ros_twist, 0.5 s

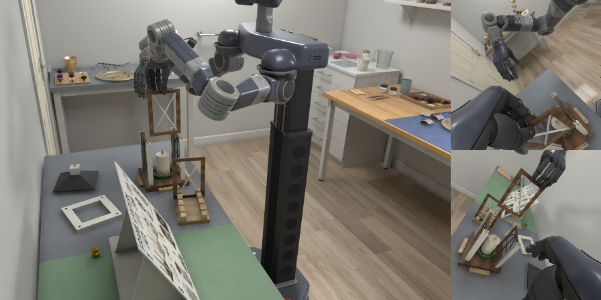R 412 -283 1138, 8 20 -98, 33 92 22, 96, tips 15 -10 124, 21 104 125, 4 104 125, -12 104 122, -27 101 104. L 412 12 1239, -1 3 -100, 4 100 3, 0, tips 16 -40 124, 22 -55 124, 5 -54 123, -12 -61 122, -28 -64 110. Base. Camera 700 1359 1647, -33 -85 -42, -94 35 2

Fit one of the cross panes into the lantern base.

right_twist: {linear: {x: 0.000, y: 0.001, z: 0.000}, angular: {x: 0.00, y: 0.00, z: 0.00}}
right_gripper: {position: 0.095}
right_thumb: {thumb_x: 0.000, thumb_y: 0.000, thumb_z: 0.000}
right_index: {index_x: 0.000, index_y: 0.000, index_z: 0.000}
right_middle: {middle_x: 0.000, middle_y: 0.000, middle_z: 0.000}
right_ring: {ring_x: 0.000, ring_y: 0.000, ring_z: 0.000}
right_little: {little_x: 0.000, little_y: 0.000, little_z: 0.000}
left_twist: {linear: {x: 0.002, y: -0.014, z: -0.017}, angular: {x: -0.01, y: 0.00, z: 0.01}}
left_gripper: {position: 0.000}
left_thumb: {thumb_x: 0.000, thumb_y: 0.000, thumb_z: 0.000}
left_index: {index_x: 0.000, index_y: 0.000, index_z: 0.000}
left_middle: {middle_x: 0.000, middle_y: 0.000, middle_z: 0.000}
left_ring: {ring_x: 0.000, ring_y: 0.000, ring_z: 0.000}
left_little: {little_x: 0.000, little_y: 0.000, little_z: 0.000}
cmd_vel: {linear: {x: 0.000, y: 0.000}, angular: {z: 0.000}}
